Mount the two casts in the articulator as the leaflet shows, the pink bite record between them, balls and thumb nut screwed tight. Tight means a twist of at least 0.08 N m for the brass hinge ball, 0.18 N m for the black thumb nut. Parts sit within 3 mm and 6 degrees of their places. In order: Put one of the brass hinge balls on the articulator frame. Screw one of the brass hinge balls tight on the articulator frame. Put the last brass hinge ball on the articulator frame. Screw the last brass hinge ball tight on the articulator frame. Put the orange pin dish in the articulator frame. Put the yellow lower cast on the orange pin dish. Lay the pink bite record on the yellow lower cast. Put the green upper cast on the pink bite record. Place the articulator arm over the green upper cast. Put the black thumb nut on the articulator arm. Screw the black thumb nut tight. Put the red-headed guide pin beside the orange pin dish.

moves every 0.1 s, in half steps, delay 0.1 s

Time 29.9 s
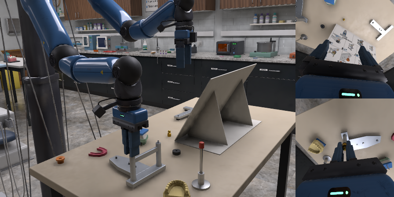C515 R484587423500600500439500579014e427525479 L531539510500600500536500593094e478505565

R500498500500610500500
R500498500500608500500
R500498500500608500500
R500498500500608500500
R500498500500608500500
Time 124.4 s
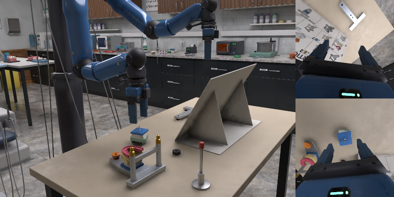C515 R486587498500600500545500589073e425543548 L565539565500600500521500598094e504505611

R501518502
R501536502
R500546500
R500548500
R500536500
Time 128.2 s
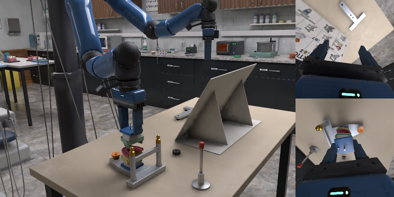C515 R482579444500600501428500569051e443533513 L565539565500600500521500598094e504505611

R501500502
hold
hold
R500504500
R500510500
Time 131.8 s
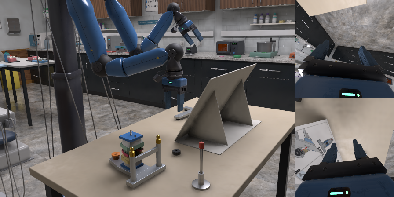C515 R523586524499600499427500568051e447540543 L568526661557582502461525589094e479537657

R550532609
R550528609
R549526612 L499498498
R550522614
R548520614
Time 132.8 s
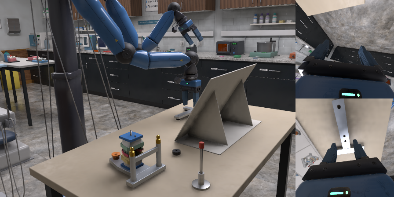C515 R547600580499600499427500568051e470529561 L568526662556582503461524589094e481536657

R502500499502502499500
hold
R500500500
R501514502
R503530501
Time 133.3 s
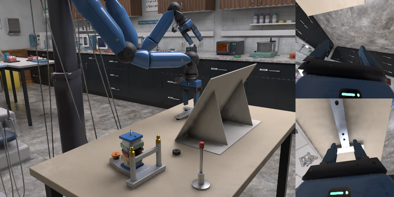C515 R548600581500600500428500569051e471528562 L568526662557582503461524589094e480536657

R502530499
R499520498
R499516498
R500516500499500498460
R500510500499500498460
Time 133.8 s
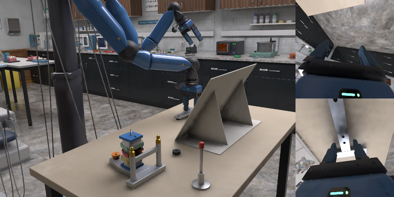C515 R548607581500600500428500569051e473527563 L568526662557582503461524589094e481536657

R500504500500500500460
R500502500500500500460
R500500500500500500468
hold
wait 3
R500488500
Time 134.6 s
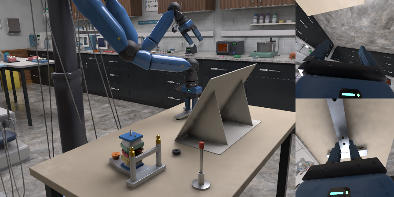C515 R548608581500600500428500569029e474527563 L568526662557582503461524589094e480536657

R497476497500502500500
R488466479502506499500
R475458454501512497500
R463452429499518498500
R454452409500524500500
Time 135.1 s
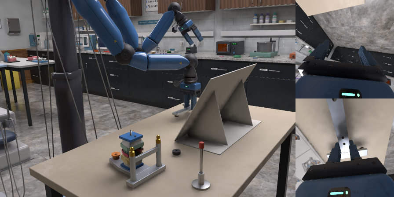C515 R546601576501600500431500572029e467531560 L568526662556583502461524589094e481536658

R452454401500528500500
R452456399499530498500
R453460398499530498500
R455462397500532500500
R456464395498534501500
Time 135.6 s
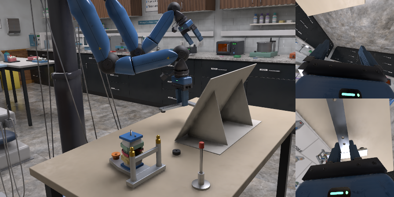C515 R533589550503600500452501588029e451539550 L568526662557582503461524589094e481536657

R455466393498534501500
R455470391500534500500
R456470390500536500500
R456474390498536501500
R456476390498538501500
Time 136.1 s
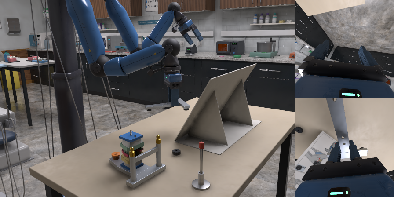C515 R520580521503600500483501598029e444541544 L568526662557582503461524589094e480536658

R458478389498538501500
R457480388498538501500
R457482388501538502500
R457482388501538502500
R457486386498538501500
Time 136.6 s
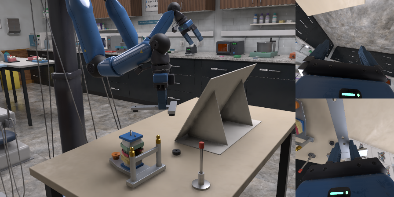C515 R508575490503600499518501598029e444540535 L568526662557582503461524589094e480536658

R457488386498538501500
R457490388501536502500
R457492388501536502500
R457496386501536502500
R456498390501534502500
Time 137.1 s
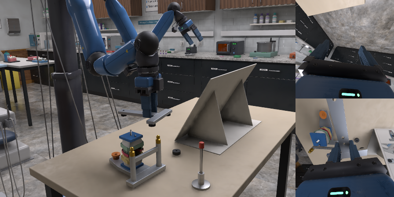C515 R496572460501600499551500586029e447535520 L568526662557582503461524589094e480536658

R462504412501526502500
R471508436498518501500
R484506465498510501500
hold
hold
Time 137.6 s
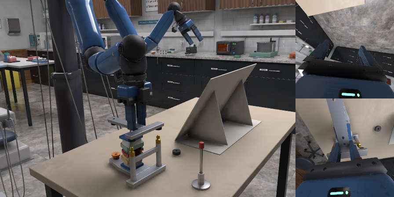C515 R487574439500600500568500573029e447529507 L568526661557582503461524589094e480536657

hold
hold
hold
R499504498
R499510498
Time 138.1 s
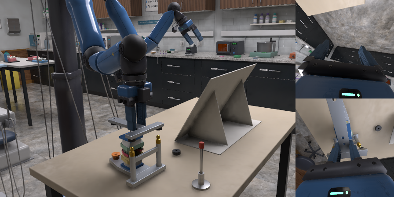C515 R487574439500600500568500573029e447529507 L568526662556582503461524589094e481536657

R500510500
R501510502
R501510502
R498512501
R498512501
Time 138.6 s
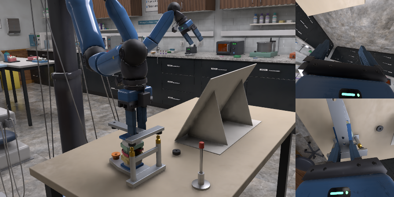C515 R487577439500600500568500573029e447529507 L568526662557582503461524589094e480536657

R500512500
R500512500
R500512500
R500510500
hold
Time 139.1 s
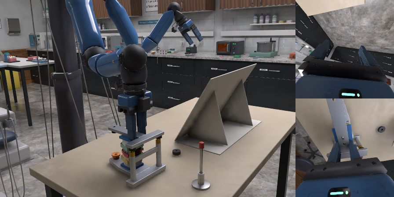C515 R487581439500600500568500573030e447529508 L568526662557582503461524589094e480536657

R500504500
hold
R500506500500500500514
R500506500500500500512
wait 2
R500498500
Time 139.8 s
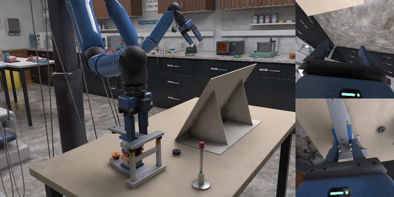C515 R487581439500600500568500573042e447529508 L568526662557582503461524589094e480536658

R500482500500500500500
R503464501500498500510
R517456512500492500500
R536458525500482500500
R563468542500462500500
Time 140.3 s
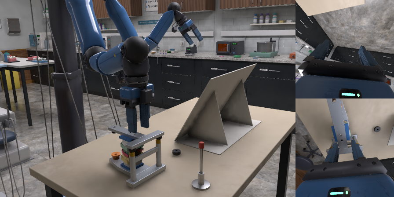C515 R490574441500600500565500576048e448529508 L568526662557582503461524589094e481536657

R584480554500444500500
R589500556501432502500
R582522555500424500500
R567550555502422499500
R550572556502426499500
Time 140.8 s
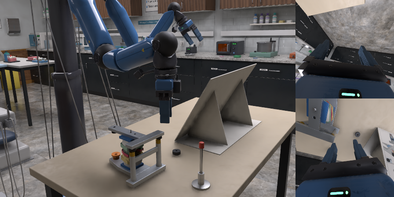C515 R513576456499600500503500600051e458528513 L568526662556582503461524589094e481536657

R534586555500436500500
R521590552499448498500
R510584542499464498500
R504572527499478498500
R501540513
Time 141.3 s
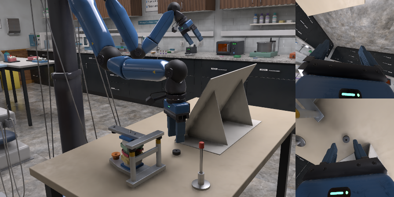C515 R519597468500600500462500592051e459530519 L568526662557582503461524589094e480536657

R500512504500498500500
hold
hold
hold
hold
R500518500
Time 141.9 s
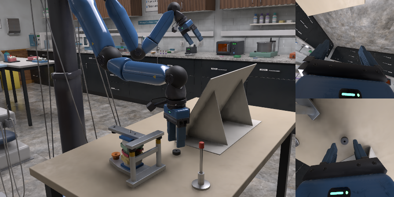C515 R519601469500600500459500591051e459530520 L568526662557582503461524589094e480536657

R499536498
R499534498
R500524500
R500520500
R500516500499500498460
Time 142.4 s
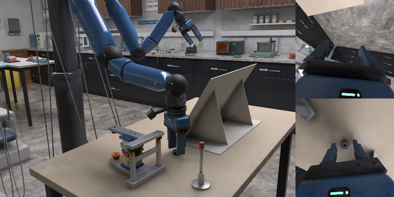C515 R519608469500600500460500591051e460529519 L568526662557582503461524589094e481536657

R500510500502500499460
R498504501502500499460
R500500500
R500500500500500500460
R500500500500500500465
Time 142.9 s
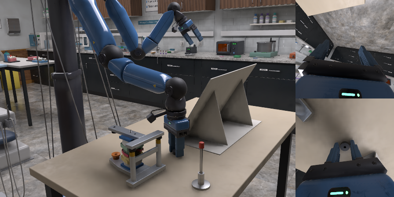C515 R519610469500600500460500591028e460529518 L568526662557582503461524589094e480536657

hold
hold
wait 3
R498488501
R496474500498498501500
R484460494498486501500
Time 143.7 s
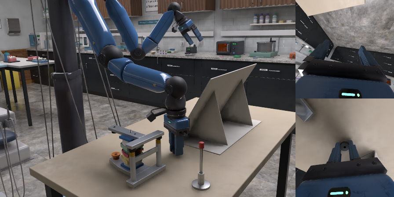C515 R519608469500600500459500591027e460529518 L568526662556582503461524589094e480536657

R468446488500468500500
R456428476502448499500
R451412465501430502500
R453404460501420502500
R456406456501418502500
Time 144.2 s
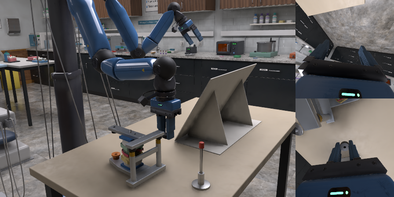C515 R509590463500600500423500564027e453533520 L568526662557582503461524589094e481536657

R451414450501418502500
R445426446501418502500
R429452445500420500500
R415478444500428500500
R423504456500446500500
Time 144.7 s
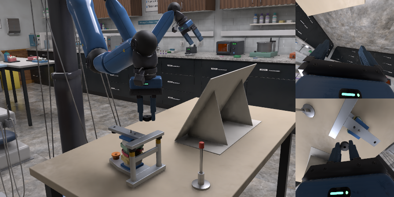C515 R490571448500600500401500487027e447531512 L568526662556582503461524589094e481536657

R443518471500466500500
R470516487498484501500
R492506497
hold
hold
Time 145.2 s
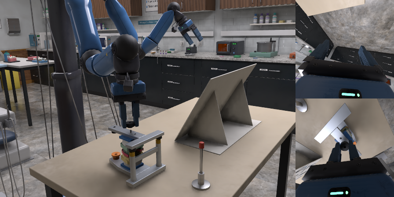C515 R482574444500600500404500471027e444532512 L568526662557582503461524589094e480536657

R500506500
R500510500
R500512500
R500512500
R500512500
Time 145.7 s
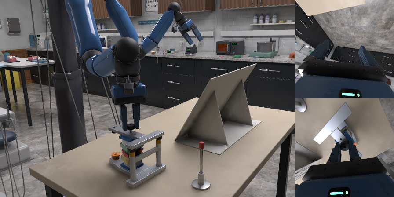C515 R482576444500600500404500472027e444532512 L568526662557582503461524589094e481536657

R500512500
R500508500
hold
hold
hold
R500508500503546501500
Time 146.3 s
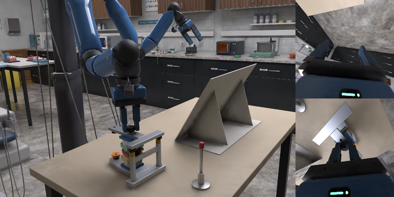C515 R482577444500600500404500472027e444532512 L568526662557582502461524589094e480536657

R500506500500592500500
R501506502500608500500
R500506500500610500500
R500506500502610499500
R500506500500610500500
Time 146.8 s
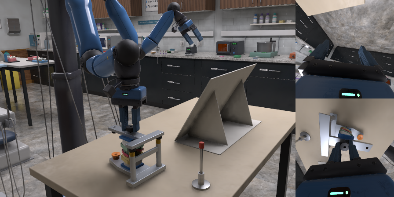C515 R482577444500600500410500545027e444532512 L568526662557582503461524589094e480536657

R500506500500610500500
R500506500500610500500
R500506500500610500500
R500506500500610500500
R500506500499610498500
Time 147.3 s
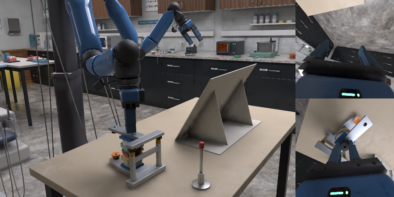C515 R482577444500600500492500600027e444532512 L568526662557582503461524589094e480536657

R499506498499610498500
R499506498500610500500
R499506498500610500500
R500506500500610500500
R499506498500610500500
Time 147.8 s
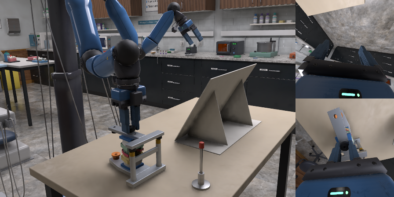C515 R482577444500600500582500558027e444532512 L568526662557582503461524589094e480536658

R499506498500610500500
R500506500500610500500
R500506500500610500500
R498506501500610500500
R498506501500610500500
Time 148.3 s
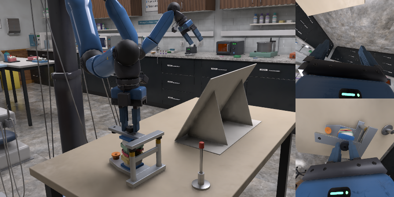C515 R482577444500600500591500459027e444532512 L568526662557582503461524589094e480536657

R498506501500610500500
R498506501500610500500
R498506501500610500500
R500504500500610500500
R500504500500610500500
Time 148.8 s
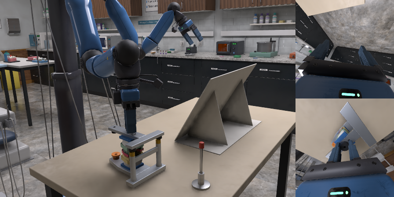C515 R482577444500600500511500401027e444532512 L568526662557582503461524589094e480536657

R500502500500610500500
R500502500500604500515
R500502500500570500509
R500502500500530500500
R500502500500510500500
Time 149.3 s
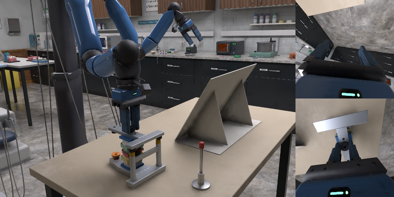C515 R482577444500600500429500430027e444532512 L568526662557582503461524589094e481536657

hold
hold
hold
hold
R498498501500454500500
R498498501500406500500
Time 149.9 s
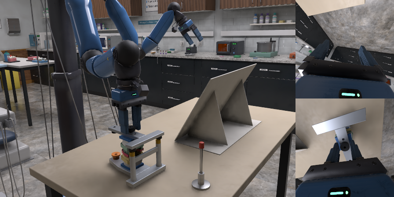C515 R482578444500600500426500433036e444532512 L568526662557582503461524589094e481536657

R500498500500392500500
R500500500500392500500
R499500498500390500500
R497498499500390500500
R498498501500390500500
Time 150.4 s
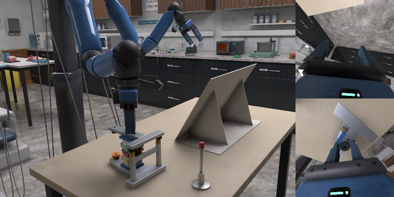C515 R482578444500600500513500401036e444532512 L568526662557582503461524589094e481536657

R500500500500390500500
R500500500500390500500
R500498500500390500500
R500500500500392500500
R500500500500390500500
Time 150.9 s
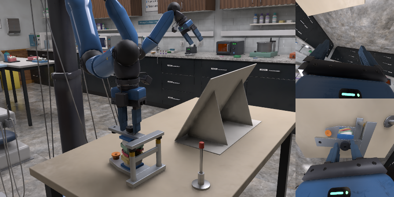C515 R482577444500600500592500462036e443533513 L568526662557582503461524589094e481536657

R500500500501390502500
R500498500501390502500
R500498500500390500500
R500500500500390500500
R498500501500392500500
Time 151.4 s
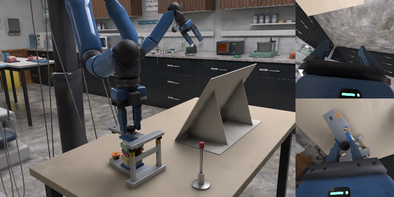C515 R482577444500600500579500561036e444532512 L568526662557582503461524589094e480536657

R500500500500392500500
R500500500500390500500
R500498500500390500500
R500498500500390500500
R500500500500392500500
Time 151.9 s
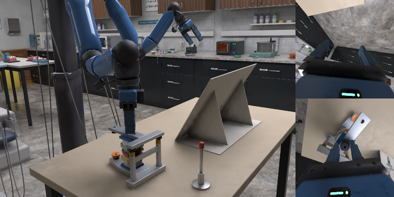C515 R482577444500600500487500599036e444532512 L568526662557582503461524589094e481536657

R498500501500392500500
R498500501500390500500
R500500500500390500500
R500500500500398500464
R500500500500434500500
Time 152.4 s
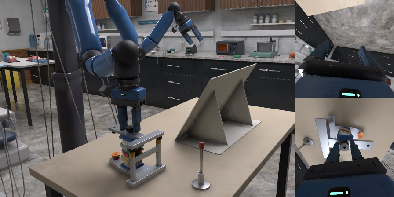C515 R482577444500600500408500539036e444532512 L568526662557582503461524589094e480536657

R500500500500470500500
hold
hold
hold
hold
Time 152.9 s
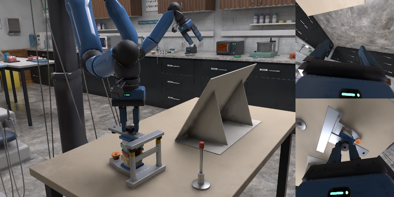C515 R482577443500600500400500508027e444532512 L568526662557582503461524589094e480536657

hold
R498500501500542500500
R498500501500586500500
R501502502500600500500
R501502502500602500500
R500504500500602500500
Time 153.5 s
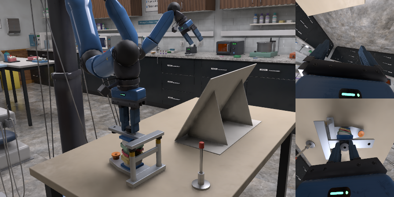C515 R482577444500600500423500563027e444532512 L568526662557582503461524589094e481536657

R500504500500602500500
R500504500500602500500
R500504500500602500500
R500504500500602500500
R500504500500602500500
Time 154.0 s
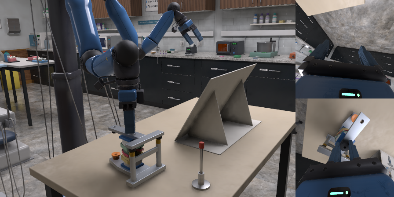C515 R482578444500600500509500600027e443532512 L568526662557582503461524589094e480536657

R500504500500602500500
R500504500500602500500
R502504499500600500500
R499504498500602500500
R499504498500602500500
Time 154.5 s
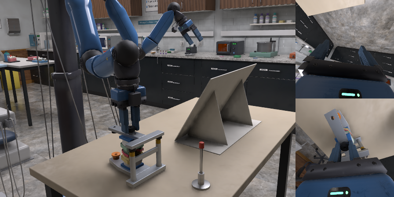C515 R482578444500600500587500549027e443533512 L568526662557582503461524589094e480536657

R499504498500602500500
R499504498500602500500
R499504498500602500500
R499504498500602500500
R499504498500602500500
